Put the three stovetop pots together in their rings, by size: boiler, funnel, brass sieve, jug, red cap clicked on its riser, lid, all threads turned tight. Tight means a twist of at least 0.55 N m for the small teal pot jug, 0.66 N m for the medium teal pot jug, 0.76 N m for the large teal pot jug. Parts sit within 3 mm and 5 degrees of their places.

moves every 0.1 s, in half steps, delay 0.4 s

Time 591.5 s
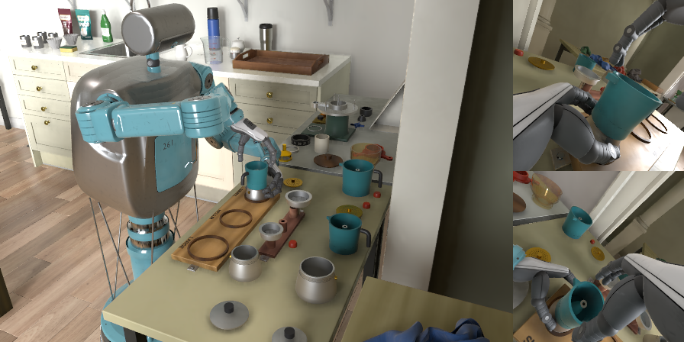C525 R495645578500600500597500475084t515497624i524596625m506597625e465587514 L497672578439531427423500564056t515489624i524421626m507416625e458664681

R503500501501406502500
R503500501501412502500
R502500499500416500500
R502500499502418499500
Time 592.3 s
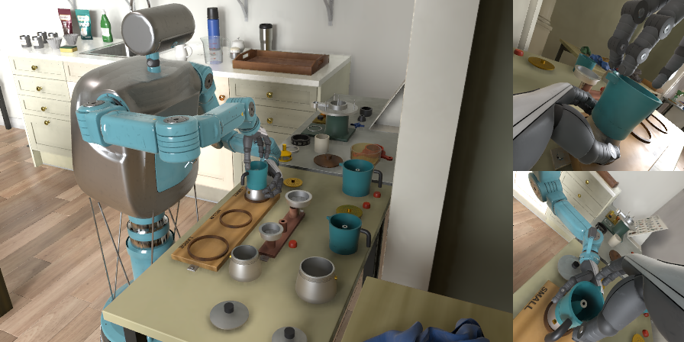C525 R496645577500600499543501590082t515498624i524595625m506596625e454592491 L497672578439531427423500564056t515489624i524421626m507416625e458664681

R501502502500400500500
R501500502500416500500
R498502501499436498500t500502500i500498500m500498500e525488559
R500516500499464498500t500506501
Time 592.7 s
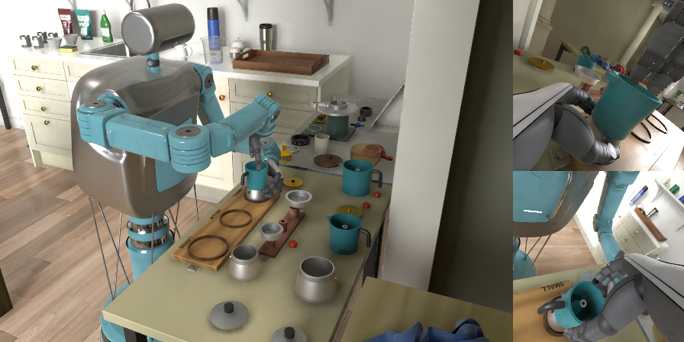C525 R496645577500600500478500598082t515498624i524595625m506596625e459601498 L497672578439531427423500564056t515490624i524421626m507416625e458664681

R502532499t500503500
R502532499497498499500t500506500i500495500m500495500
R500522500i500495500m500495500
R500512500t500505500i500495500m500495500
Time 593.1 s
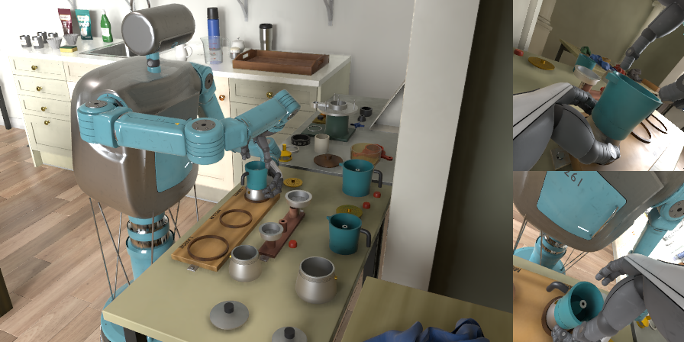C525 R496646578500600501430500571081t515499624i524594625m506595625e466603513 L497672578439531427423500564056t515489624i524421626m507416625e458664681

Rt500505500i500495500m500495500
Rt500505500i500495500m500495500
Rt500500501i500499500m500495500
Rt501514499i499493500m500494499
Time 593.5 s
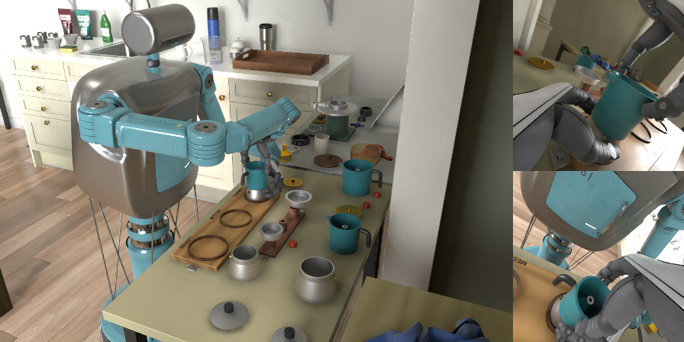C525 R496651578500600500428500570070t515505624i524589625m506590625e466605515 L497672578439531427423500564056t515489624i524421626m507416625e458664681

Rt502531496i499485500m500487498
R500500500500502500500t503545489i498478498m500480496
R500500500500522500500t503543490e494496478
R500500500500546500500t504543489i498476497m500478495
R500500500500574500500
R500500500502594499500e462490419 Lt503458489i499522495m498523494
R499500498502602499500
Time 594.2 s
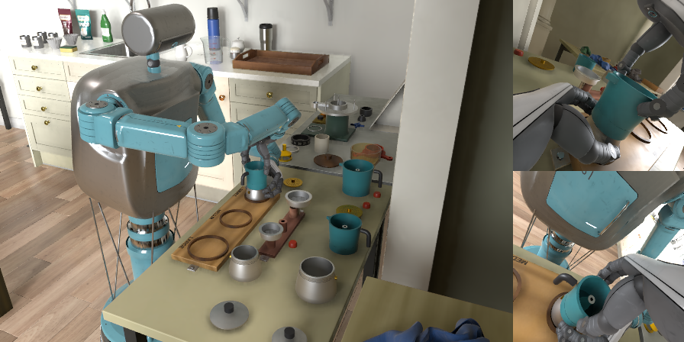C525 R496652578500600499429501570063t514509624i524587625m506587625e466605514 L497672578439531427423500564056t515490624i524421626m507416625e458664681

R499500498502602499500
R500500500502596499500e472450456
R500500500503586501500
R500500500501580502500e490474489
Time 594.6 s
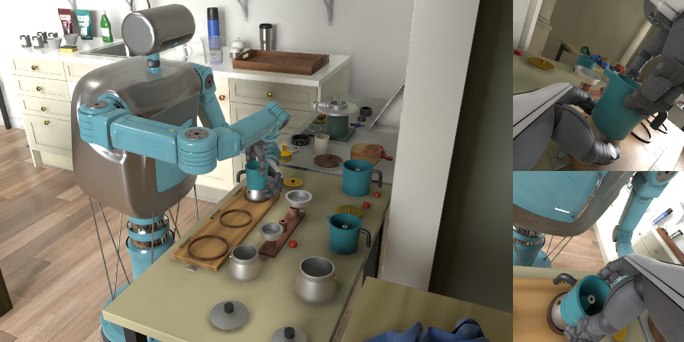C525 R496652577500600499470501596062t514509624i524587625m507586625e461604502 L497672578439531427423500564056t515490624i524421625m507416625e458664681

R498500501501584502500e499512498
R500500500500590500500
R500500500502596499500t506543489
R501500502500602500500
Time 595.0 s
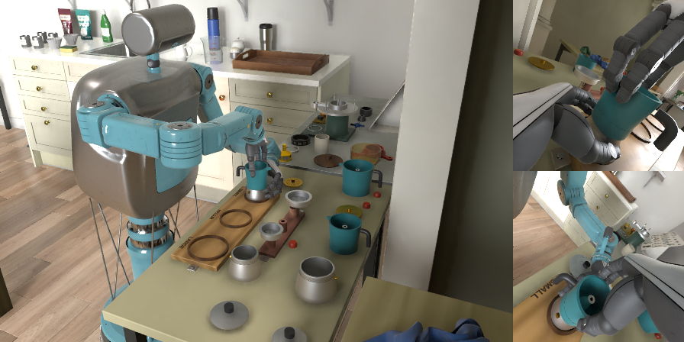C525 R496652577501600499538500592062t514509624i524587625m507586625e455595491 L497672578439531427423500564056t516490625i525421625m506416625e458664681

R503500501500608500500
R502500499499610498500t511543489m498477495
R501500497499598498500t515543489
R502500495500578500500t519543489i495480497m496476495e525506568
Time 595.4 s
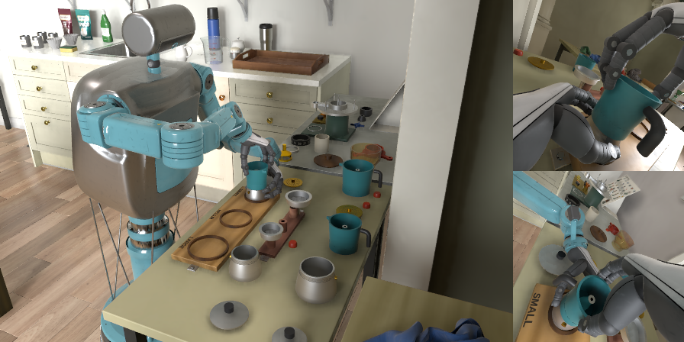C525 R495652577500600500586501552062t512509624i525586625m507587625e456597494 L497672578439531427424500564056t516490625i525421625m506416625e458664681

R502500495498552501500
Rt518544489
hold
Rt519544488 Lt500461490i496523495m499525493
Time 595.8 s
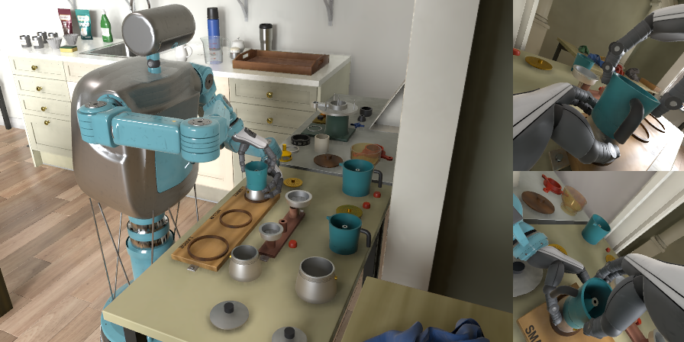C525 R495652578501600500598499482060t505510623i527583625m509588625e465600509 L497671578437531428425500566056t515489624i526421625m506415626e459664681

Lt500464492i497521496m499522494
R500500496501502502500 Lt500483498i499509499m499510498
R500500496501496502500t518544488 Lt501500500i501500500m499500500
R502500495501492502500 Lt500501500i500499500m500499500
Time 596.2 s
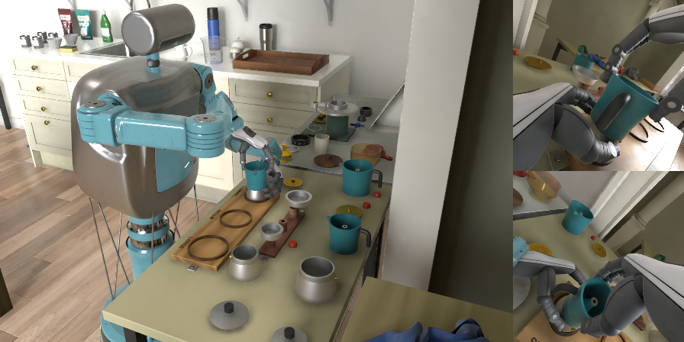C525 R495652578501600500593499463061t509510624i526584625m508588625e466600514 L496671578437531429425500566054t517488624i526421625m506415626e459664681

R501500497501488502500t511540491i497481498m498480496 Lt500501500i500498500m500498500
R500500500500490500500t497519498i500491500m500493499 Lt499501500i500498500m500498500
Rt489499500i502500500m502503500 Lt499502500i500496500m500496500
Rt489498500i502500500m502504500 Lt498509500i499490500m500490500
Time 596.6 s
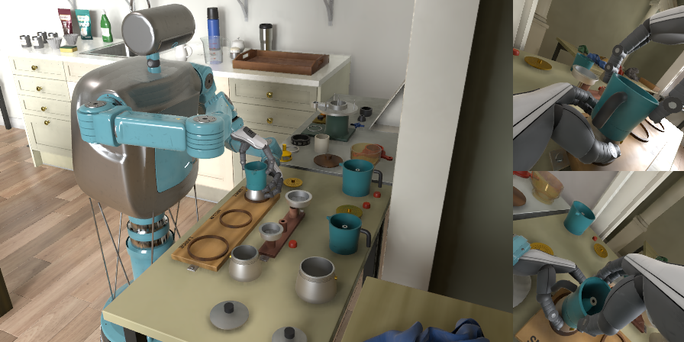C525 R495652578501600500594499466062t517509625i525585625m506586625e466600513 L497671578437531428425500566057t517489624i526420626m507414626e459664681

Rt492498500i501501500m502503500 Lt498512499i498489499m499485499
Rt496499500i501502500m501503500 Lt499508500i498492500
Rt498497500i500504500m501504500 Lt499502500m500498499
Rt498490499i500509500m500509500 Lm500504500
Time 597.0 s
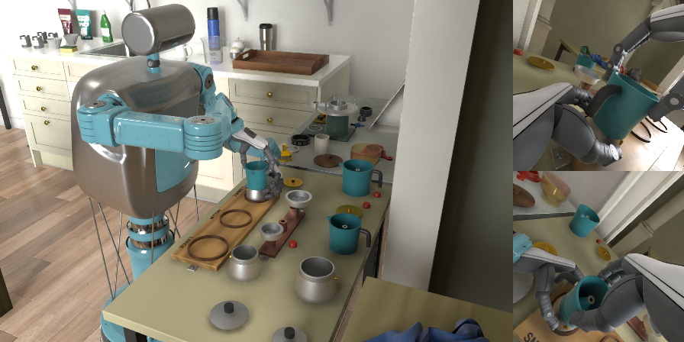C525 R496652577500600500596500473063t525508625i523586625m505586625e465600511 L497672578439531427424500564062t517492624i526417626m507412626e458664681

Ri499509500m500510500 Lm500507500
Rt499495500i499505500m500506500 Lt500499500m500506500
Ri499500500m500501500
Rt499502501m500497500
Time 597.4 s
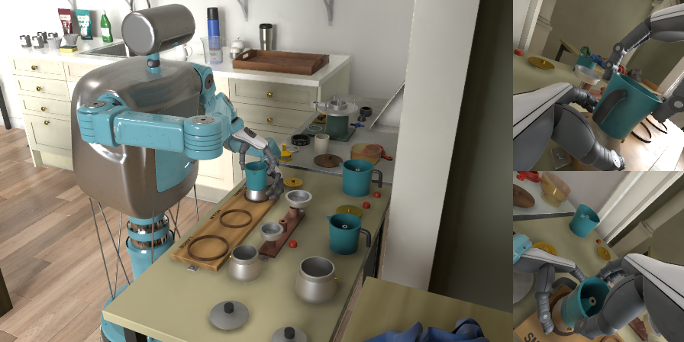C525 R496652577500600500596500472069t517505624i525588625m507590625e465600511 L497672578439531427423500564084t515502624i524406626m506398625e458664681

hold
Rt500501500
Rm500499500
hold
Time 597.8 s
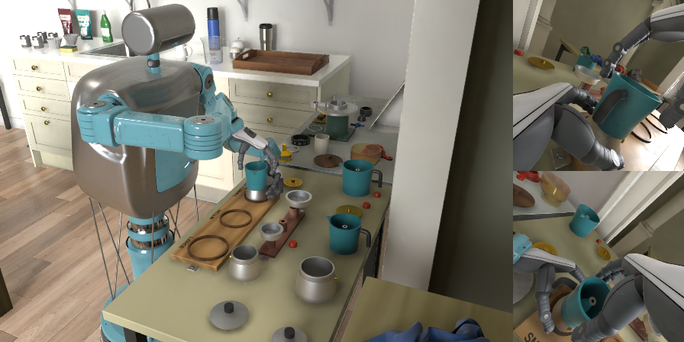C525 R496652577500600500596500472085t515497624i524596625m507598625e465600511 L497672578439531427423500564079t515500624i524406626m506406625e458664681

R500492500 L506496508
R500480500 L516492519
R500466500 L528486531
R500456500 L535480541
R500456500e499468503 L537468546
R500466500e498464501 L537454545
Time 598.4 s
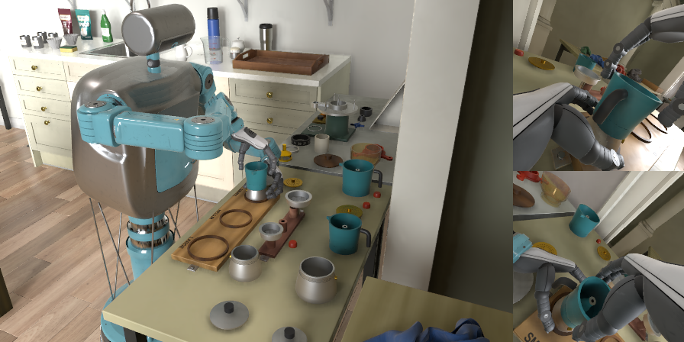C525 R495652577500600500596500472082t515499624i524595625m507595625e465599511 L497672579439531427423500564078t515500624i524406626m506406625e458664681

R500480500e498474501 L531434538
R500492500 L525416530
L519408522
L513410514
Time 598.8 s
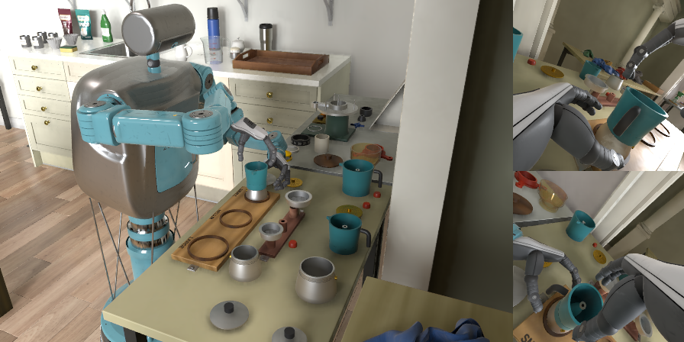C525 R495643577500600500596500472082t515499624i524595625m507595625e465595511 L504667587439531427423500564078t515500624i524406626m506406625e461660686

L505428506
L501450502
L500472500
L500488500
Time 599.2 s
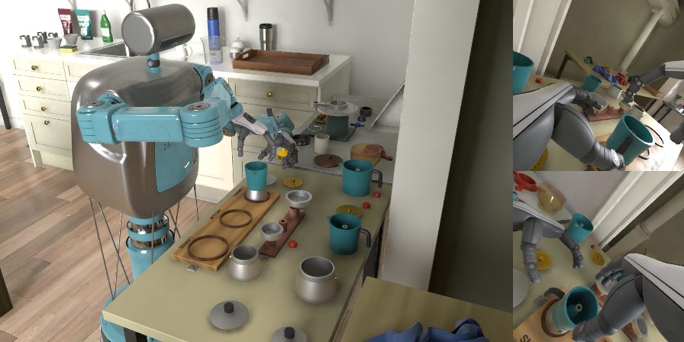C525 R495641577500600500596500472082t515499624i524595625m507595625e465591511 L510651594439531427423500564078t515500624i524406626m506406625e468654691

hold
hold
hold
B501494500
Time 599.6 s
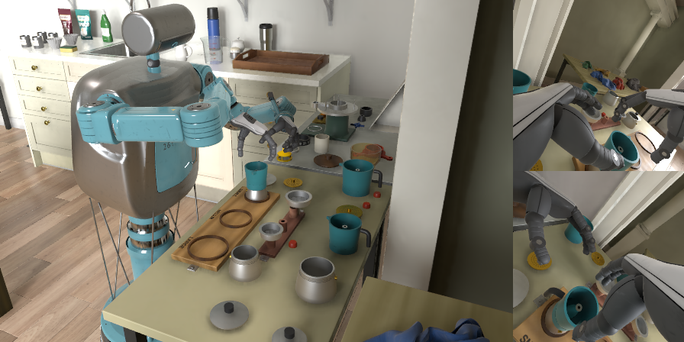C525 R495641577500600500596500472082t515499624i524595625m507595625e465591511 L510639595439531427423500564078t515500624i524406626m506406625e473650693

B504480500
B508465500
B511456500
B512454501
B510461501
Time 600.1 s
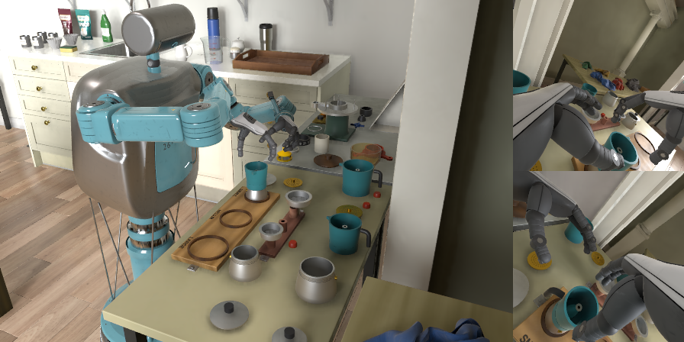C525 R495641577500600500596500472082t515499624i524595625m507595625e465591510 L510639594439531427423500564078t515500624i524406626m506406625e473650693

B506474500
hold
hold
hold
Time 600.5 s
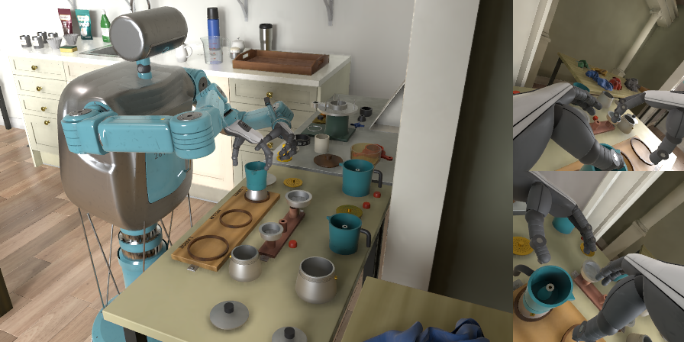C525 R492641559500600500596500472082t515499624i524595625m507595625e461591493 L506639576439531427423500564078t515500624i524406626m506406625e469650675

hold
hold
hold
R499500498t500499500 L502500504t500499500i500499499m500501500
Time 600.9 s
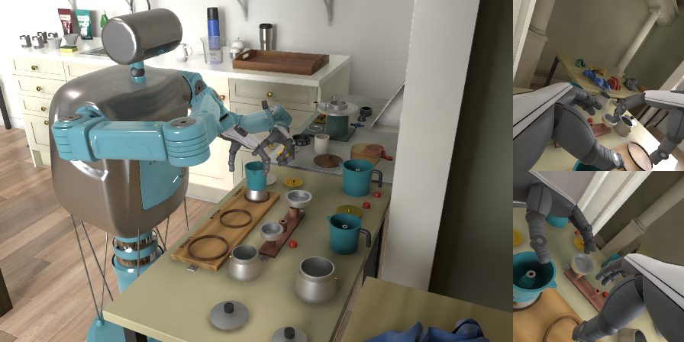C525 R490641552500600500596500473082t515499624i524595625m507595625e460591486 L505639569439531427423500564078t515500624i524406626m506406625e468650668

R500496487500498500500 L508500512505504496500t500493500i500505499m500507500
R500494471500494500500 L514502520507508492500t500488500i500510500m500512500
R499500447500486500500 L517506523513510490500t500488500i500513500m500512500
R497508424500478500500 L515510522517514485500t500489500i500513500m500512500
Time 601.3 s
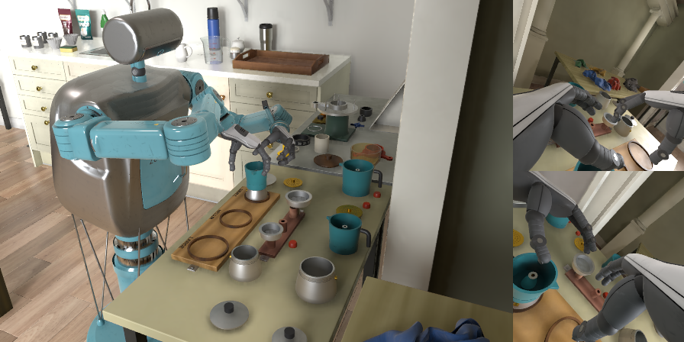C525 R490641553500600500596500472082t515499624i524595625m507595625e460591486 L505639570439531427423500564078t515500624i524406626m506406625e468650669

R497514409500474500500 L514510520519518480500t500489500i500512500m500512500
R496518402500472500500e421514393 L516512519520518477500t500490500i500512500m500511500
R497520400500474500500e409512401 L517512523522520476500t500491500i500505500m500505500
R497520400500476500500 L516514525521520475500t500498500i499505500m500504500
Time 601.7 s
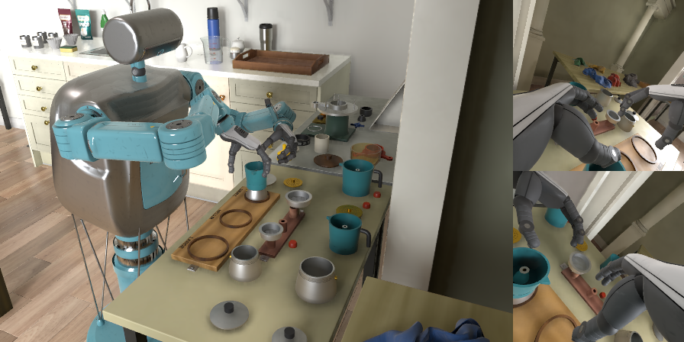C525 R490640546500600500597500477083t515498624i524595625m507595625e457591479 L508640573438538432426500567059t515490624i524415625m506417625e470648669

R496522398501476502500 L517516527520520473500t500497500
R496524398499474503500 L518520529519520474500
R497524400498472501500 L521522530519520474500t501488498i500506499m500506499
R497526404500472500500 L520524533518520472500t500498500i500501500m500501500
